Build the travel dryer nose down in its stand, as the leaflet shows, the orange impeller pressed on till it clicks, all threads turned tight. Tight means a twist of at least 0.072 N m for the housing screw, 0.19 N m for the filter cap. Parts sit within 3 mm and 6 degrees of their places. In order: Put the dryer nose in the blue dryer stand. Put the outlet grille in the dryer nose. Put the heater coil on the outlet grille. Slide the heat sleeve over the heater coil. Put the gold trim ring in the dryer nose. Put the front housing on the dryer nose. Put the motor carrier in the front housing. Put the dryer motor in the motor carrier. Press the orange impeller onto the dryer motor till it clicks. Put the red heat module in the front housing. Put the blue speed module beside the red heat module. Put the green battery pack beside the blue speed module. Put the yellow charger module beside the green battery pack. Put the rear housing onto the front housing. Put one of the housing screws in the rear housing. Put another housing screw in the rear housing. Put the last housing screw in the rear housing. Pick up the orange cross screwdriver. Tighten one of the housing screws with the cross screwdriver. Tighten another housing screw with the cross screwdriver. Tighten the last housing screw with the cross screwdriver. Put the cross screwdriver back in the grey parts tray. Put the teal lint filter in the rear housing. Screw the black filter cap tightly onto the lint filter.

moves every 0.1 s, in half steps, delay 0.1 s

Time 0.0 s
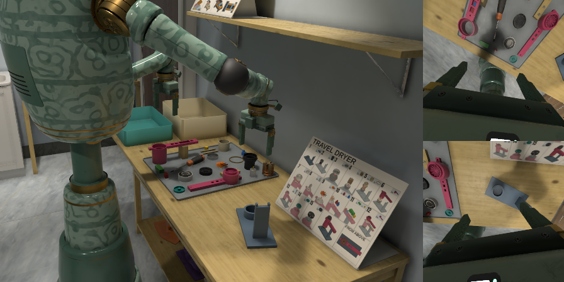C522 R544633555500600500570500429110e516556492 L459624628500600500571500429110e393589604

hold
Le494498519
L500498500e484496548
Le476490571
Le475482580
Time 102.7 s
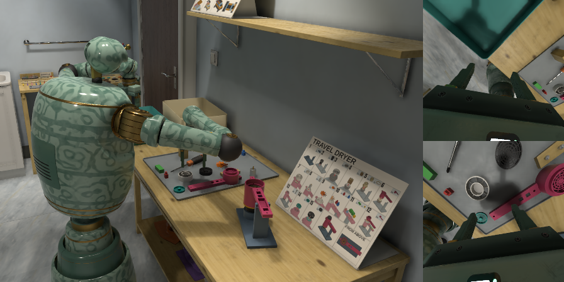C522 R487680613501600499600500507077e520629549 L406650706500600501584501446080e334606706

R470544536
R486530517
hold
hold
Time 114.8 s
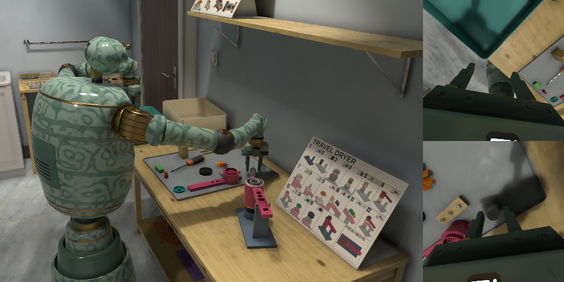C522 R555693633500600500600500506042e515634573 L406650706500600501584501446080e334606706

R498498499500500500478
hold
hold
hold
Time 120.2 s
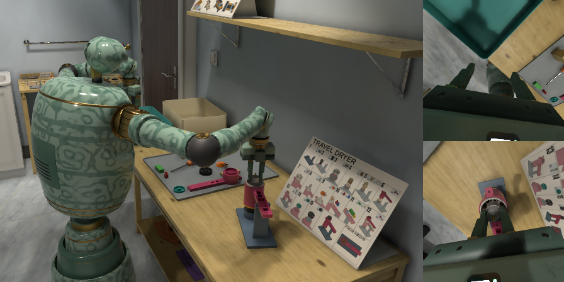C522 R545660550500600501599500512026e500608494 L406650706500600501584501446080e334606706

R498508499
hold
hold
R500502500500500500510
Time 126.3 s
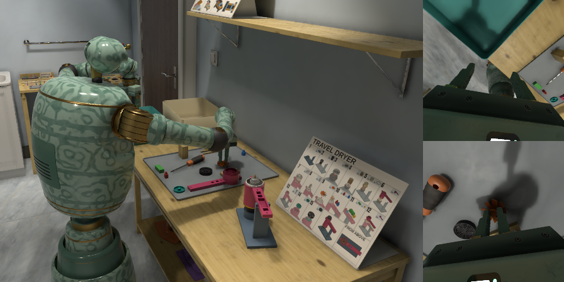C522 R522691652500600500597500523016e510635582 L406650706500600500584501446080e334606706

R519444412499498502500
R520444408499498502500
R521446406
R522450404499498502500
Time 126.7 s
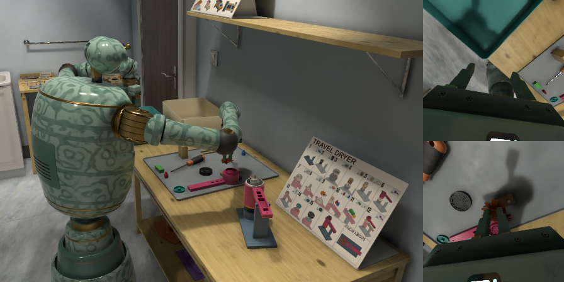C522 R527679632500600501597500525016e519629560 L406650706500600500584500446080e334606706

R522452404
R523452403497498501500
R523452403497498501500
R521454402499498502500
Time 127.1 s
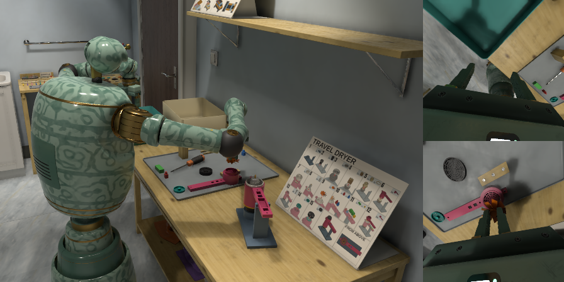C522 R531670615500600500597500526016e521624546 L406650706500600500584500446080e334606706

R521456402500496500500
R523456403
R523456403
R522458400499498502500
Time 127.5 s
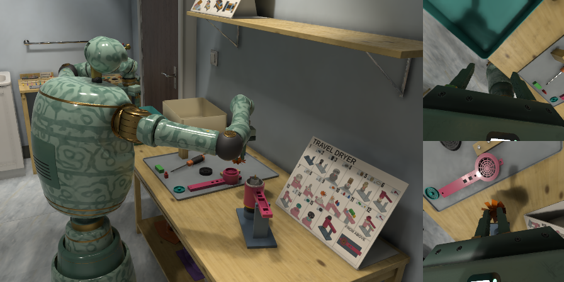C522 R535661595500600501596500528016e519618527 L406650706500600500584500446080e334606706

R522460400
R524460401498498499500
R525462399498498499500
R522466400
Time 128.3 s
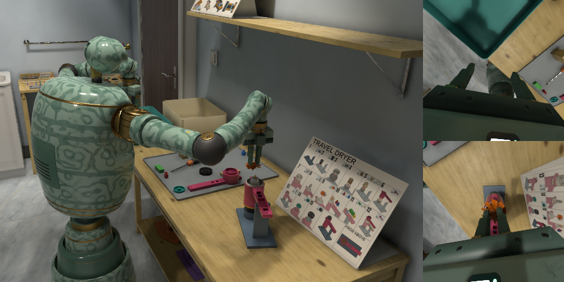C522 R544647554500600501595500530016e504609498 L406650706500600501584501446080e334606706

R506506473
R502502492498500499500
hold
hold
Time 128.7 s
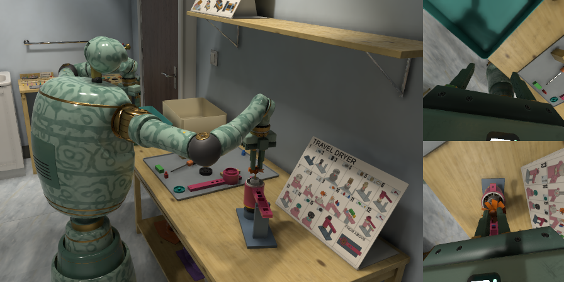C522 R545648549500600500595500531016e501608495 L406650706500600501584501446080e334606706

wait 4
R497500501
hold
hold
hold
R500494500500494500500
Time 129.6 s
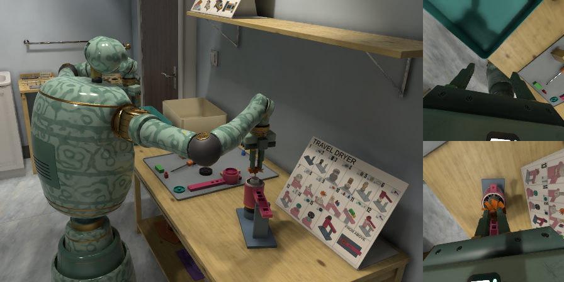C522 R545648550500600500595500531016e501608495 L406650706500600501584501446080e334606706

R500490500500488500500
R500492500500482500500
R499498497500480500500
R499504497500482500500
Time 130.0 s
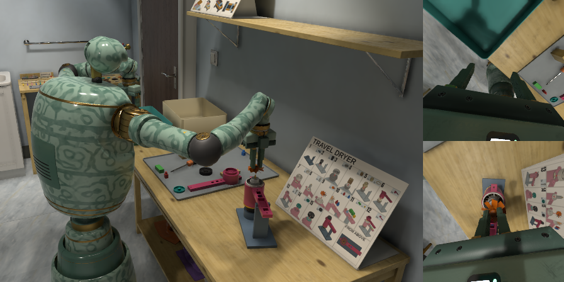C522 R545647550500600500593500538016e501608495 L406650706500600501584501446080e334606706

R498506499500488500500
R500504500500494500500
R500502500500498500500
hold
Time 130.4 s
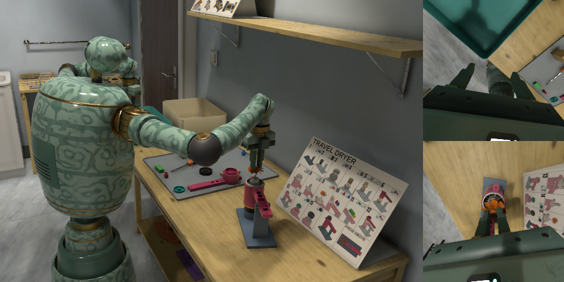C522 R545648550500600500588500547016e501608495 L406650706500600501584501446080e334606706

hold
hold
R498502499
R499508497
R499512497
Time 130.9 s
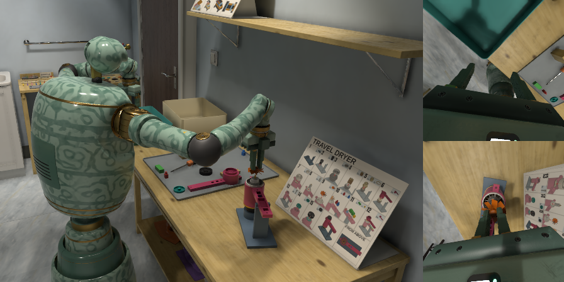C522 R545649550500600500588500547016e501608494 L406650706500600501584501446080e334606706

R499510497
R500510500
R500510500
R500512500
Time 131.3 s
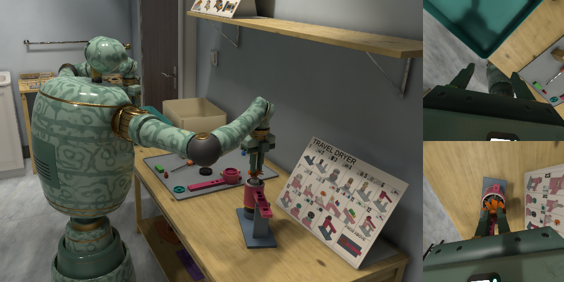C522 R545652550500600500588500547016e501608494 L406650706500600501584501446080e334606706

R498512499
R499508497
hold
R500500500
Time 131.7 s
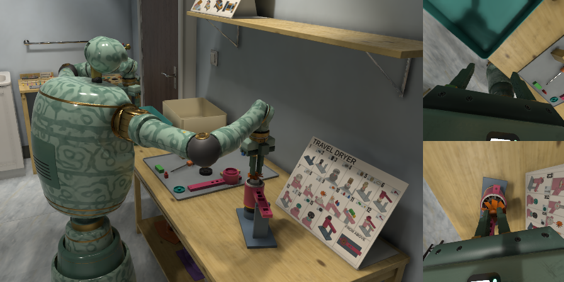C522 R545653549500600500588500547016e500608494 L406650706500600501584501446080e334606706

hold
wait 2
R498502499
R498506499
R498510499
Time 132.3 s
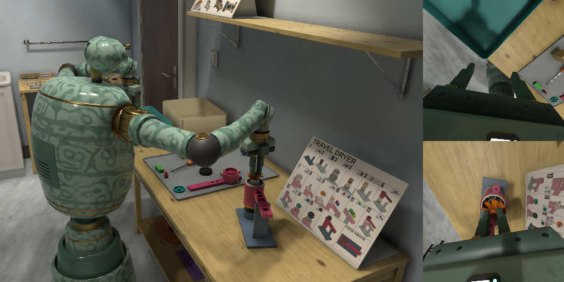C522 R545654549500600500588500547016e500608494 L406650706500600501584501446080e334606706

R500512500
R501516498
R501520498
R501524498
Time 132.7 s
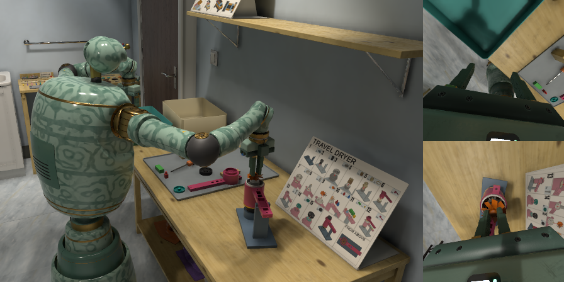C522 R545655550500600500588499547016e500608494 L406650706500600501584500446080e334606706

R501528498
R501532498
hold
hold
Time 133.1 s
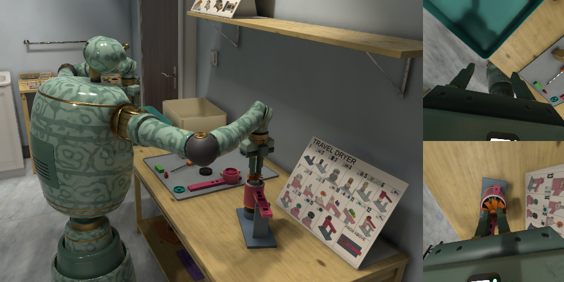C522 R545655550501600500588499547016e500608494 L405650706500600501584500446080e334606706

R504504497
hold
hold
hold
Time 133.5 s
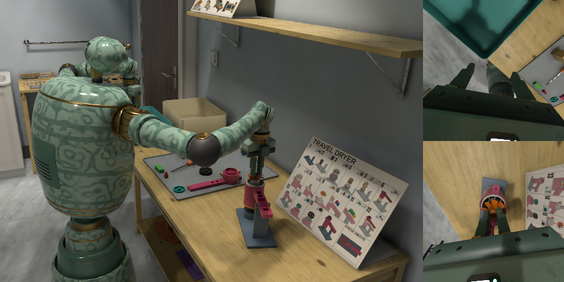C522 R546655549500600500588500547016e500608494 L406650706500600501584501446080e334606706

hold
R500504500500500500500
R501500498
hold
L500500500
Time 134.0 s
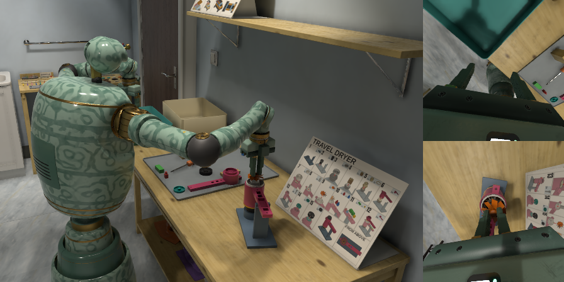C522 R546654549500600500588500547016e500608494 L406650706500600501584501446080e334606706

hold
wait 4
R500500500500500500510
R500500500500500500509
hold
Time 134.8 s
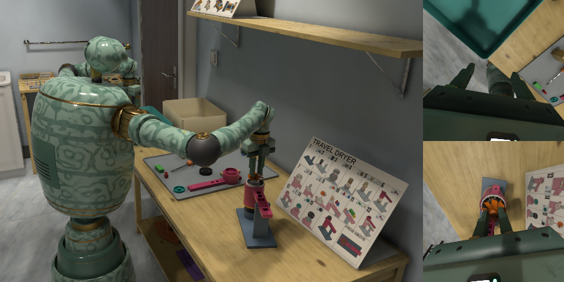C522 R546654549500600500588500547026e500608494 L406650706500600501584501446080e334606706

hold
R498498499
R498490499
R495482502
R481480514
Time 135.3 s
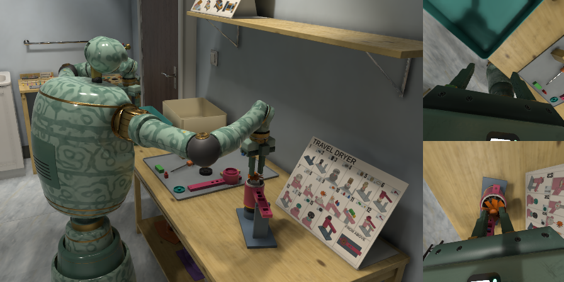C522 R545653549500600500588500547025e500608494 L406650706500600501584501446080e334606706

R462484531500498500500
R439498551
R423512564499498502500
R414524571499498502500
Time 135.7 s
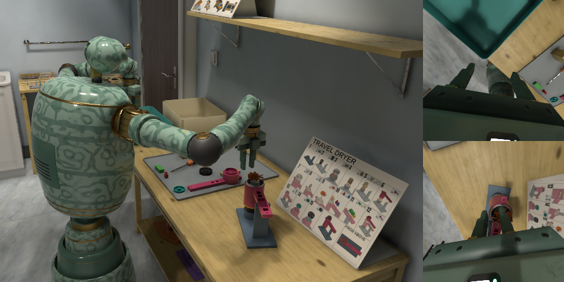C522 R536652557500600500588500547025e501608495 L406650706500600501584501446080e334606706

R412528575
R412532575502498501500
R413534573
R413534573502498501500
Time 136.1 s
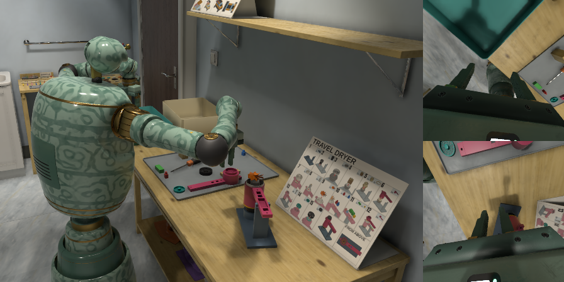C522 R518658572500600500587500549025e506610501 L406650706500600501584501446080e334606706

R413534573
R413536573502498501500e542530581
R414538571
R416538572500496500500
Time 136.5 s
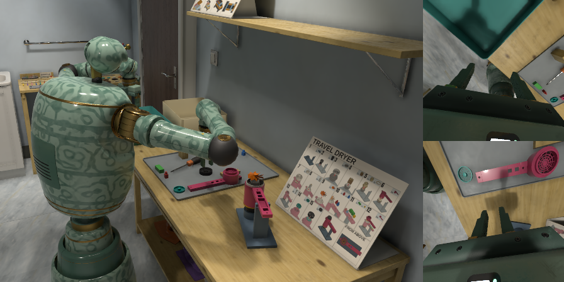C522 R501665588500600500587500549025e515617515 L406650706500600501584501446080e334606706

R417538570
R416538572
R415540569502498501500
R415542569
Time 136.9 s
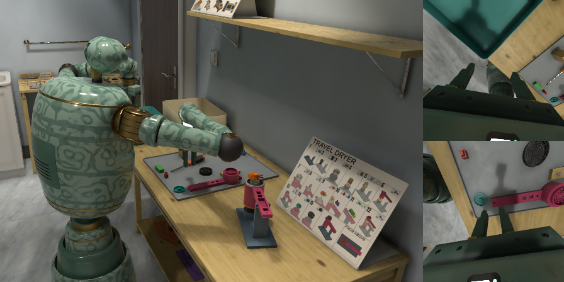C522 R483674602501600499586500551025e521624539 L406650706500600501584501446080e334606706

R417544570
R421544568501498503500e471548608
R425546564e464550597
R439542551e466544573
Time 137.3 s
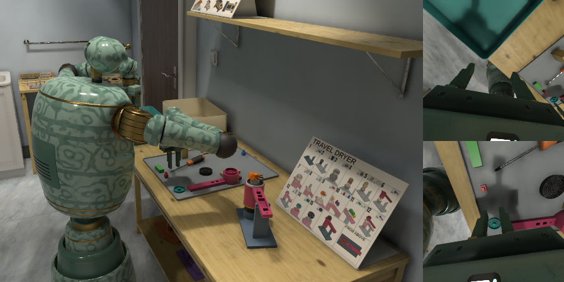C522 R464684618500600499585501552025e516635568 L406650706500600501584501446080e334606706

R458534534
R480520516
hold
hold
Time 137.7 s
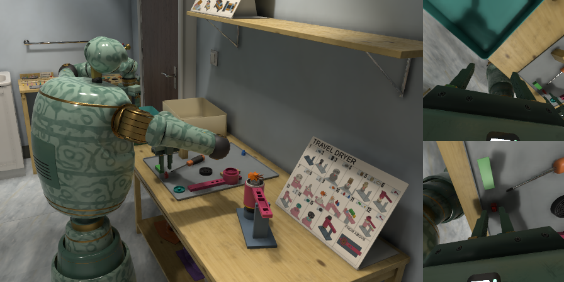C522 R459689623500600500585500552025e512640575 L406650706500600501584501446080e334606706

hold
R502508501501506498500
R503520502501512498500
R503532499
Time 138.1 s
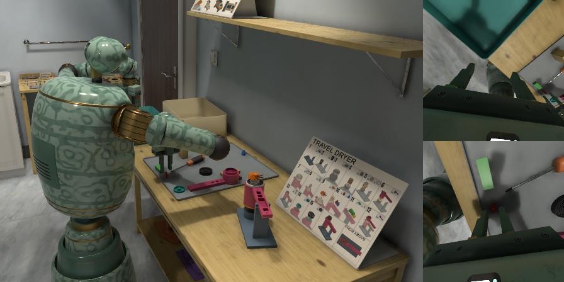C522 R459690623500600500587500550025e512640574 L406650706500600501584501446080e334606706

R501536498
R500524500
hold
hold
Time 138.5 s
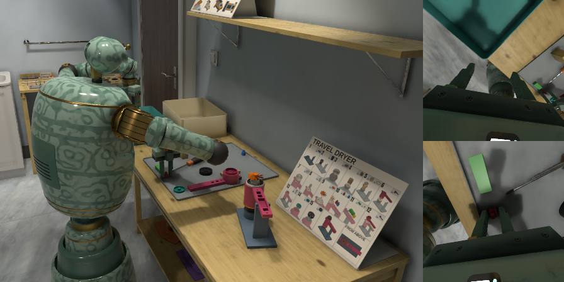C522 R459696623500600500588500548025e511644573 L406650706500600501584501446080e334606706

R499500497500500500484
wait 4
R500498500500500500495
R500498500500500500504
hold
hold
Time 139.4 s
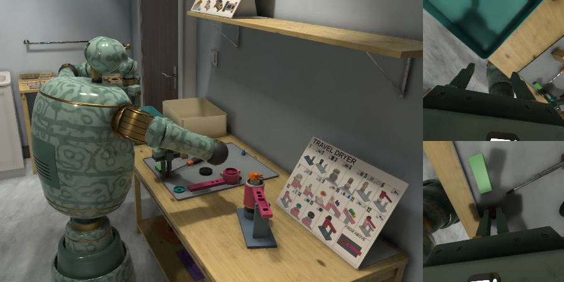C522 R459696623500600500588500548013e511644573 L406650706500600501584501446080e334606706

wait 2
R515482490500502500500
R534464480501504498500
R558450466499506497500
R573444456498508495500e535450435
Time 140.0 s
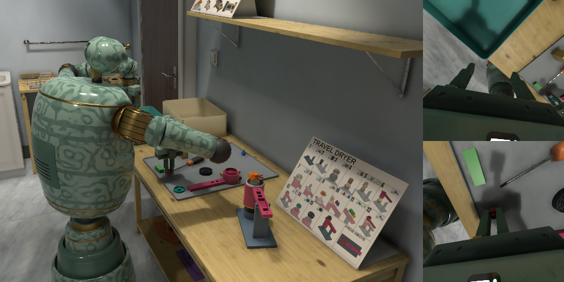C522 R464691620501600501589499546013e513641570 L406650706500600501584501446080e334606706

R583440450497508494500e532446422
R588440446497508494500e526446413
R587442443497508494500
R586444441497510494500
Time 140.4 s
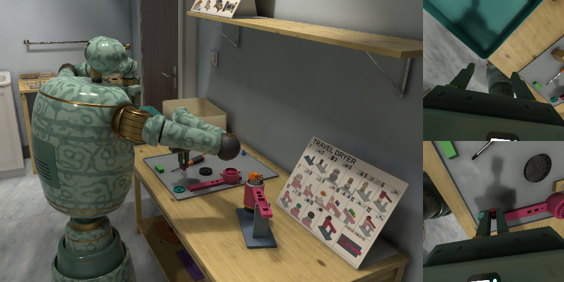C522 R481679610505600499591496541013e520630554 L406650706500600501584500446080e334606706

R584446440497510494500
R585446438497510494500
R584446432497508494500
R581448429497510494500
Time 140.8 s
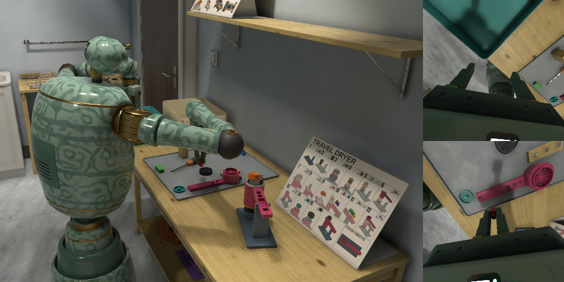C522 R501666596509600497594492534013e520618529 L406650706500600501584500446080e334606706

R579450425497510494500
R577452424495510493500
R575454420495510493500
R572456417497510494500
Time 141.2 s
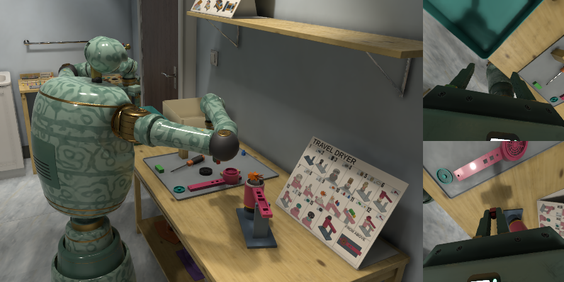C522 R515657582512599495595489528013e515613516 L406650706500600501584500446080e334606706

R569460410497510494500
R568462407495510493500
R565468406494510494500
R561472404496510495500
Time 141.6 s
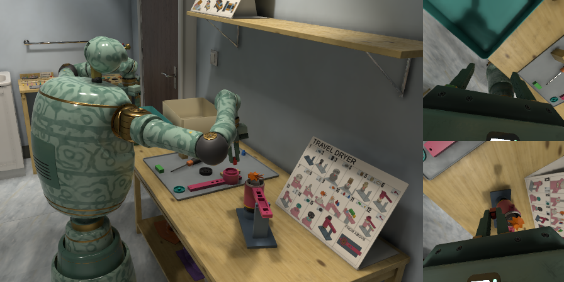C522 R529649564516598492597486522013e506610501 L406650706500600501584500446080e334606706

R560482401497510494500
R559494400495510493500
R553518406495510493500e459504463
R544542417496508495500
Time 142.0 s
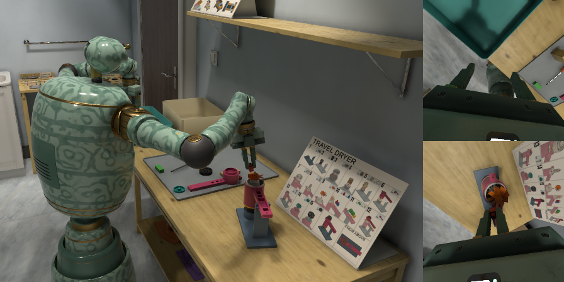C522 R542647543519597488597483515013e496608490 L406650706500600501584500446080e334606706

R529552445497506496500
R515550474
R504532493
hold
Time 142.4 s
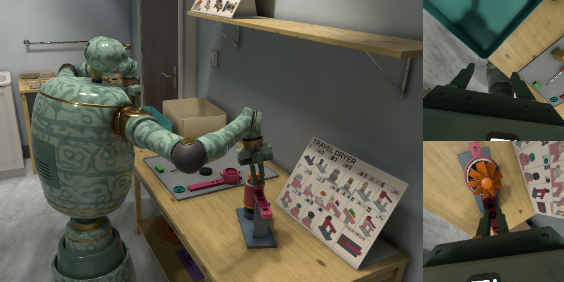C522 R547657533520597486598481512013e491609485 L406650706500600501584501446080e334606706

hold
hold
R499502502
R499506502
R498510499
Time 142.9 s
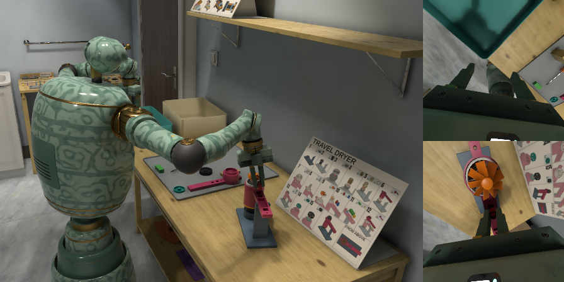C522 R547657533520597486597481512013e490609485 L406650706500600501584501446080e334606706

R498512499498502499500
R497510501
R495504504
R494502503503500504500
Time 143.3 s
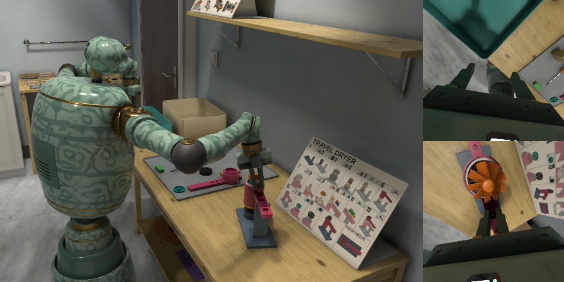C522 R547660533521597485598481511013e490609485 L406650706500600501584501446080e334606706

R496502503509500512500
R500502500516500520500
R503504499517500523500
R504506497516500520500
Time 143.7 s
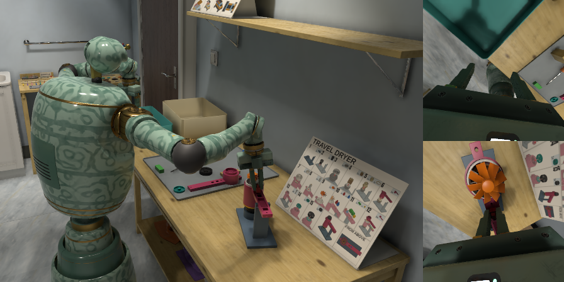C522 R546660534511599492599490510013e491609486 L406650706500600501584501446080e334606706

R502506497514500517500
R502506497508500511500
R502504497
R501506498
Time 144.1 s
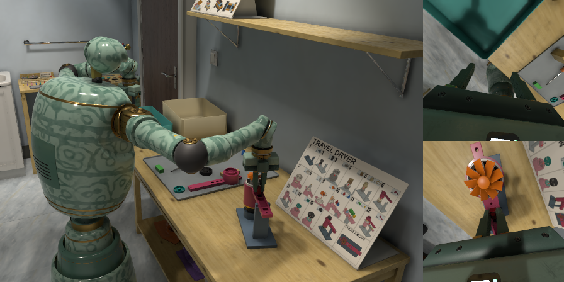C522 R547661533501600500600499510013e492609486 L406650706500600501584501446080e334606706

R501508498
R501508498
hold
hold
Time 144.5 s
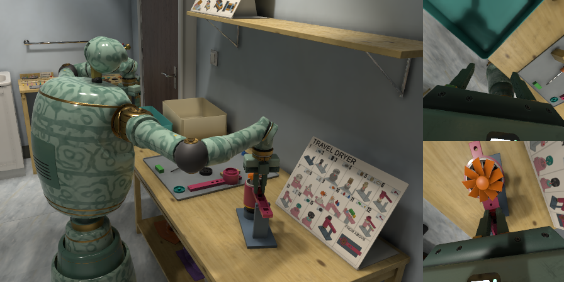C522 R547663533500600500600500510013e492609486 L406650706500600501584501446080e334606706

R498502499500500500510
hold
hold
hold
